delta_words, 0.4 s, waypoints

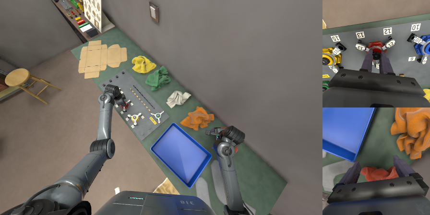R 339 725 62, 0 100 0, 7 0 100, 94. L -314 813 352, 0 100 0, -39 0 92, 23. Base. Camera 869, 0 93 36, 100 0 0

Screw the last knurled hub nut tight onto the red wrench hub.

R right 0 L away 1 cw 52 close 23 B500500500
